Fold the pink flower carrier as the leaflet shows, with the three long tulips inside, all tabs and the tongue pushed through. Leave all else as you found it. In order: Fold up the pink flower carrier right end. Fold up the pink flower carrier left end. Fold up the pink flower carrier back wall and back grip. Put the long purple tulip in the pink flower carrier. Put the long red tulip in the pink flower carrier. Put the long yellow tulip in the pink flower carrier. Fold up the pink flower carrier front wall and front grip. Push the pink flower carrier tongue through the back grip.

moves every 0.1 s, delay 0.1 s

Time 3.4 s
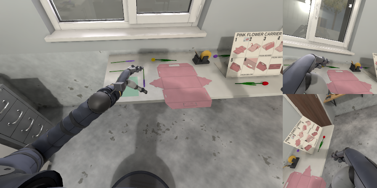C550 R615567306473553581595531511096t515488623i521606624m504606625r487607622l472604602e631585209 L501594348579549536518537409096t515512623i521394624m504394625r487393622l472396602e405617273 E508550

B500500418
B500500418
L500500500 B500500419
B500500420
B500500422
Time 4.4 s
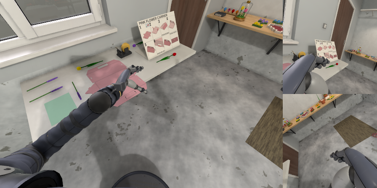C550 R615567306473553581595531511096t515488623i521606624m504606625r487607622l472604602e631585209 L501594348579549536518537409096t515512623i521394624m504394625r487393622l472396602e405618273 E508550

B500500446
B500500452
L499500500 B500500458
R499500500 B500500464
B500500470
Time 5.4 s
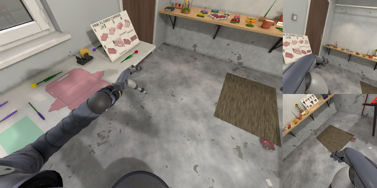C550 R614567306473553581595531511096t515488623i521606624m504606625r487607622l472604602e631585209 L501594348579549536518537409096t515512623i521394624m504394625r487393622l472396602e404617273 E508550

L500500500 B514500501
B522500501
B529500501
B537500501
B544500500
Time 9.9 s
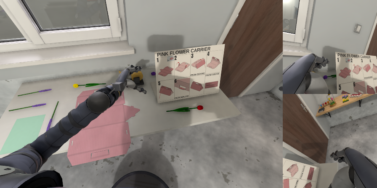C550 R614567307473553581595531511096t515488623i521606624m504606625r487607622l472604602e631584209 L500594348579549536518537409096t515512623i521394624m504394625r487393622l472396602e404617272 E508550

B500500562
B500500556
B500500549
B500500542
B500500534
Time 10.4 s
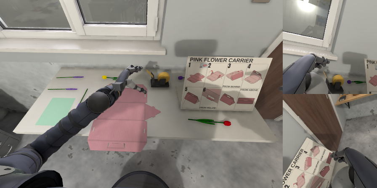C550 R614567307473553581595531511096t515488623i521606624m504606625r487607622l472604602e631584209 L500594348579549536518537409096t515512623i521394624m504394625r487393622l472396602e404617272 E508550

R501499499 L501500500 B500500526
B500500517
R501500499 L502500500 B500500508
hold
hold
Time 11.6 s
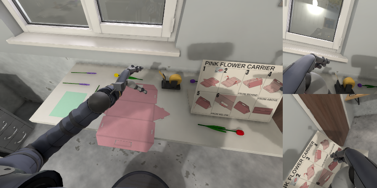C550 R614567306473553581595531511096t515488623i520606624m504595625r487601622l472603603e631585209 L501594348579549536518537409096t515512623i521394624m504394625r487393622l472396602e404617273 E508550

Rm502469456r503460446l506447457
Rm501490474r502486464l503474455
Rl500497472
Rr500500498l500501491
Rm500500499r500500496l500501496
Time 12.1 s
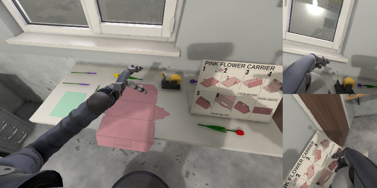C550 R614566306473553581595531511072t515488623i515605624m506544575r490540570l478538563e631585209 L501594348579549536518537409096t515512623i521394624m504394625r487393622l472396602e404617273 E508550

R499506502499497499500t500507502i500487502 L498502500501500501500t500493501i500507501m500507500r500508500l500505503
R499520505498489497500t500512501i500483498 L495506500503501504500t500489501i500512501m500512500r500512500l500509505
R499530508497484496500t500511501i500484496 L493509501505502506500t500492501i500512501m500512500r500512500
R498533508497483496500t500510499i500488487 L493510501505502507500t500495500i500504500m500505500r500505500l500504502
R497533508497483496500t500509495i501490485 L494511500505502507500t500499500r500504500l501503501
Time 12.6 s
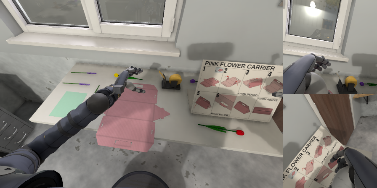C550 R613574308464556575593528524053t515498625i515588623m506544574r490540567l478539560e628590206 L499596348577552537514542410083t515503624i521406626m504404625r487404622l472403606e401616271 E508550

R497533508497483496500t500511488i500496492e491507488 L494512500505502507500t500490501i500504500m500501500r500502500
R498533509497483496500t500512485i500498496 L493512501505502507500t500497500i500502500m500503500l500501500
R498533508497483496500t501512496i501494498m500500499r500501499l501500499 L494510501505502507500t500491501i500503501l500501500
R497533509497483495500t499498502i500498497m500499500l501500500 L494511500504502507500t500502500i500499500
R494535510497483495500t500501495i500500498 L493511500505501506500
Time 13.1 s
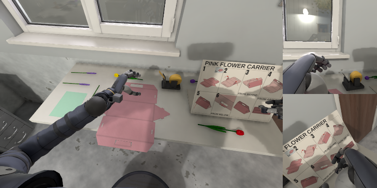C550 R611593312447564556582523552031t516515612i516578609m506544574r490540566l478539559e623594201 L495603348571559539504552415073t515496625i521409626m504408625r488407622l472406607e396613269 E508550

R491534511497484495500t500499493 L493512501505501506500t500504499l500499500
R487532510497485494500 L493512501505502507500l500499500
R483530509498487492500m500501500e509490508 L494511500505502507500
R479529509499488491500t500500499e509490510 L493512500505502507500
R475526508499489490500e508493513 L493512500505502506500
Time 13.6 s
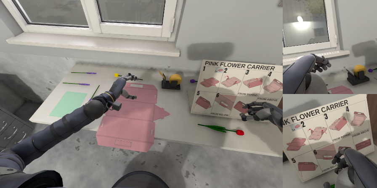C550 R605612317441573535566518573030t516515608i516578608m506543574r490541566l479539559e626591203 L491609349564564543495560420075t515498624i521408626m504408625r488407622l472406607e392611266 E508550

R472522507499490489500e506498517 L493512500505502506500
R467519507500491488500e502505520 L493512500504502507500
R464517508500493487500e497514524 L493513500504501507500
R461516508500493486500e491525528 L494513500505501507500
R457514510500493485500e484534533 L493513500505502507500
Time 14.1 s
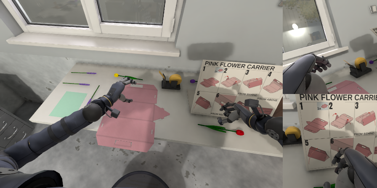C550 R588625321453585524553506584031t516515607i516578608m506544574r490541566l479539559e628592214 L487617349557568547484565426076t515498624i521408626m504408625r488407622l472406607e389609263 E508550

R455513511500493485500 L493513500505502507500
R454513512500492486500 L492513500505502506500
R453514513499491486500 L493513500505502506500
R454514514498491486500 L493513500505502507500
R455514515498490486500 L493513500505502507500
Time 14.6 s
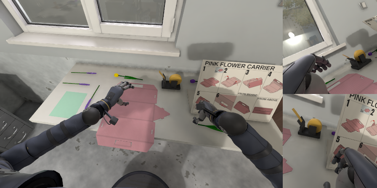C550 R564634327476595518540493592031t516515607i516578608m506544574r490541566l479539559e615611234 L483624349550570551472569433076t515498624i521408626m504408625r488407622l472406607e388609260 E508550

R456516517496489487500 L493514500505502507500
R456518518495489488500 L493514500505501506500
R456518519494488489500 L493513500505501506500
R466514516495490491500 L495511500504502506500
R484507508 L498505500
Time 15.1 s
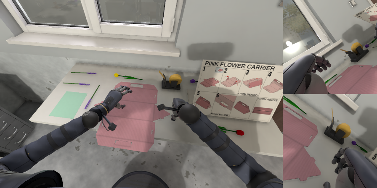C550 R540643336497600507517493598031t516515607i516578608m506544574r490541566l479539559e595620256 L479632349542571557461571441076t515498624i521408626m504408625r488407622l472406607e388610256 E508550

hold
L501500499
hold
R500505500e503499500 L502505501
R500517499 L506516504
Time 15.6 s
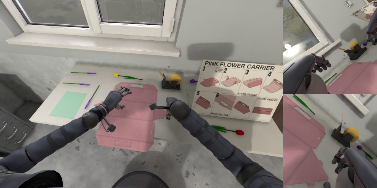C550 R536645338501600505513495599031t516515607i516578608m506544574r490541566l479539559e592620260 L478633349541571557459571443076t515498624i521408626m504408625r488407622l472406607e388610256 E508550

R500523499 L508522505
R501521499 L506520504
R500514499 L503513502
L500508500
Rt501507500i501493500
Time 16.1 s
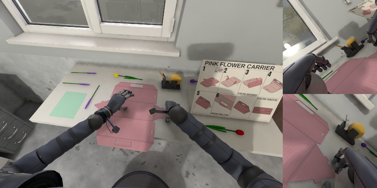C550 R536653338500600506513494599030t516516607i516578608m506544574r490541566l479539559e592621258 L481641351541570558459571443071t515494624i521408626m504408625r488407622l472406607e394616255 E508550

R501507501t502512500i501488500 Lt500507500
Ri501488500 Lt500509500
Rt502510500 Lt500510500
Rt502506500i500501499 Lt501511500
Rt500495500i500497498 Lt501512499
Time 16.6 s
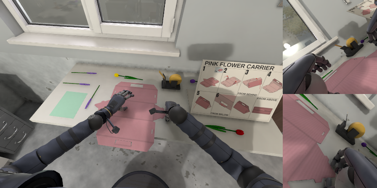C550 R536653338500600505513495599017t516525606i517570609m506544574r490541566l479539559e592621258 L481641351541571557458571443069t515492625i521408626m504408625r488407622l472406607e394616255 E508550

Rt500498500i501494498m500500497r500500498l500500498 Lt501513499
Ri501493498r500500497 Lt501514498
R500503501t500500501i501494498m500500497l500500497 Lt501515498
R499498500t500502501m500500497r500500497 Lt501515498
R499493500i501494498m500500497r500500497l501500498 Lt501516498
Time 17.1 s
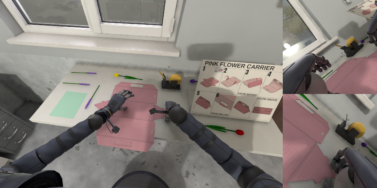C550 R536653338501600505514495599018t516523605i517569608m506544571r490540563l479540557e592621258 L481641351541571557458571443071t515494625i521408626m504408625r488407622l472406607e394616255 E508550

R497488500t500503499i501493498m500500497l501501498 Lt501517497
R496486501m500500497r500500497l501501498 Lt501517497
R493484501m500500497l500500498 Lt501517497
R490483501m500500497r500501497l500500498 Lt501517497
R488482502t501502499m500500497l500500498 Lt501517497
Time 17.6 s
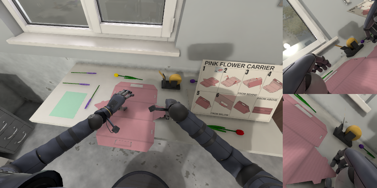C550 R535647338501600506514494599017t516524606i517568608m506544567r491540559l479540554e591621260 L481641351541571557458571443073t515496624i521408626m504408625r488407622l472406607e393616255 E508550

R488486502499499500500m501500497r499501498 Lt501517497
R493493501t501503499i501494498m500501498r499501498l500501499
Rt501503500i501496500l500501499 Lt502516497
Rt501504501i500501502m500499511r500499509l500498508 Lt501515497
Rt500504501 Lt502514497
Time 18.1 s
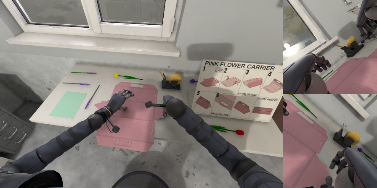C550 R532641338501600505513495599010t517528605i518560606m506545563r490542556l479541552e588620264 L481641351541571557459571443073t515496624i521408626m504408625r488407622l472406607e394616255 E508550

R501500501t500501500i499501500l500499506
Rt500501500i499501500l500500502
Rt500501500 L500500501
hold
R499500500 L500502500
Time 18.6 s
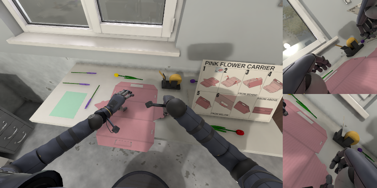C550 R532641338501600505513495599007t517531606i518562607m507543574r490540566l478539559e588620263 L481641351541571557458571443075t516498623i521408626m504408625r488407622l472406607e393616255 E508550

R499500500 Lt500510498
hold
Rt500497500i499503500 Lt499510498
R502500500t499489501i498511500 L500505499
R504499500t497485501i498515500 L500507499
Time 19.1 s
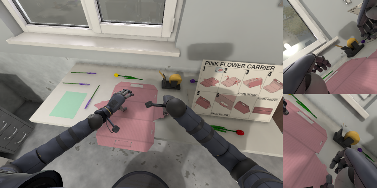C550 R532641338501600505513495599008t517530606i518564608m507543574r490540566l478539560e588620263 L481640351541571557459571443077t516500622i521408626m504408625r488407622l472406607e394616255 E508550

R505499500t498488501 L499508500
R505500500t499493500
R505500500t501497500 Lt499511498
R505499500 L500506501
R505499500
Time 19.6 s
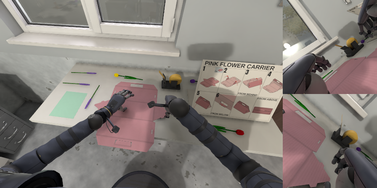C550 R535640338501600505513495599030t516516607i516578608m507543574r490540566l478539560e590620263 L481641351541571557459571443075t516498622i521408626m504408625r488407622l472406607e394616255 E508550

R505500500
R503511501
R501524501
R500527500
R500523501
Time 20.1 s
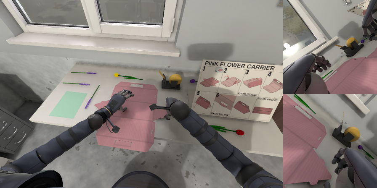C550 R536647338501600505513495599030t516515607i516578608m507543574r490540566l478539560e591620260 L481641351541571557459571442075t516498622i521408626m504408625r488407622l472406607e394616255 E508550

R501519501
R500514501 Lt498511499
R500509500
Rt500502500i500497500
Rt502510500i501489500
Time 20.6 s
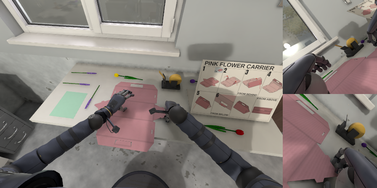C550 R536653338501600505513495599029t515516607i516578608m507543574r490540566l478539560e591622257 L481641352541571557459571443075t515498622i521408626m504408625r488407622l472406607e394616255 E508550

Rt502512500i501488500
Rt502512500i501488500 Lt499512498
Ri500502500
Rt502505500
Rt501501501i500502500
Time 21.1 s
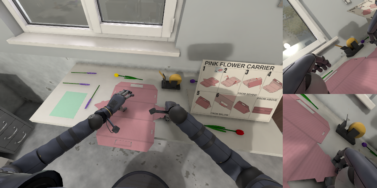C550 R536653338501600505513495599014t516527606i517568608m507543574r490540566l478539560e591622257 L481641351541571557459571443075t515498622i521408626m504408625r488407622l472406607e394616255 E508550

Rt500494501i501494499l501500499
Rt500496500i501490498m500500497r500500497l501500497
R500501501i501492498
R499496500t500500501i501493498m500500497r500500497
R498490500t501501501i501494499m500500497r500500497l501501497
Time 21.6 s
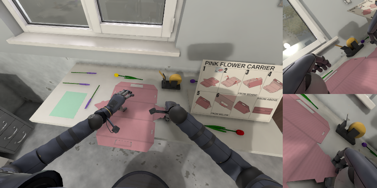C550 R536653338501600505513495599014t516525605i518564607m507543571r490540563l479539557e591622257 L481641351541571557459571442075t516498622i521408626m504408625r488407622l472406607e394616255 E508550

R497487500t501502500m500500497e501497506
R495485501t501503499i501495498m500500497r500500497e499496508
R494484502i500498499m500500497r500500497l500500498e496497509 L500506501
R492482502t500503499m500500497
R490481502t501504499i501497498m500500499r500501498l500501498
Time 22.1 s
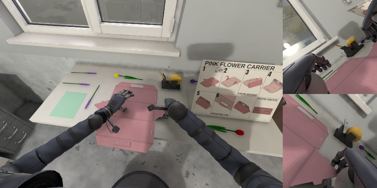C550 R534646338501600504513495599012t517526607i518561609m507544565r490540559l479540554e590621260 L481641351541571557459570442076t516499622i521408626m504408625r488407622l472406607e393616255 E508550

R493486502t501505498l500501499 Lt498511499
R497492502i501496496m500500501r500501499l500501499
Ri500499499r500501499l500501499
Rt500499500i500501500l500501500
R500503501m500499502r499501501l500500501
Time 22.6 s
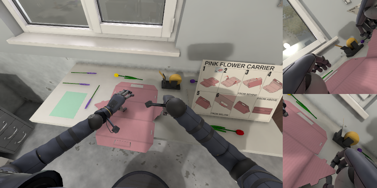C550 R532641339501600505513495599006t517530605i518559606m507545564r490541557l479541552e588620264 L481641351541571557458570442076t515499622i521408626m504408625r488407622l472406607e393616255 E508550

R502507500502501500500t500497501i499504501m500499503r500500502
R503511498504501499500t499492502i498511501m500499506r500499504l501499504
R504512497505500499500t498489503i497517501m500499507l501497504
R502514497505500499500t498489502i498515500m500500505r500497504l500498505 Lt499511498
R501516497505500499500t499493500m499501505r500498503l500499504 Lt500510498
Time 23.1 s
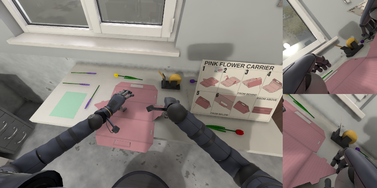C550 R534644338502599512514488598022t516521608i516573608m507544569r490541561l479539556e589621260 L481641351541571557458570442076t514499622i521408626m504408625r488407622l472406607e393616255 E508550

R500516497505500499500m499500507r500499503
R504511500505501499500m500500504 Lt501510499
R505509502505500499500m500499502
R504507508r500501501 Lt501511499
R503503514501500500500m500500499
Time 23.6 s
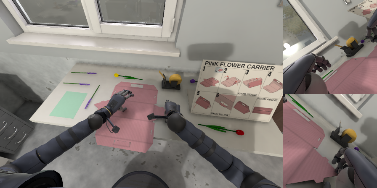C550 R536650338503598521514479597030t515516607i516578608m506544575r490539565l479539559e592623253 L481641351541571557458570442076t515499621i521408626m504408625r488407622l472406607e393616255 E508550

R500496517r500501501
R497490515e496496514
R493483511e494496516
R488479507e490498516
R482479506e486499517
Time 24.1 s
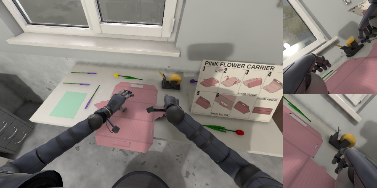C550 R534645345503598522514478597030t515516607i516578608m506544574r490540566l479539559e590621259 L481641351541571557458570442076t515499621i521408626m504408625r488407622l472406607e393616255 E508550

R479481505t501500500 Lt502510499
R475485505
R472490506t501500499
R471497506
R471501505 Lt502511499
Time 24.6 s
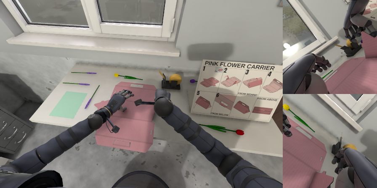C550 R520636347503598522514478597030t516516607i516578608m506544574r490540566l479539559e579621268 L481641351541571557458570442076t515499621i521408626m504408625r488407622l472406607e393616255 E508550

R473507505
R474513505e480501506
R477518504e484501503 L500500500
R481520504501500500500e486502500 L498492498
R485520503t500499500 L495482495
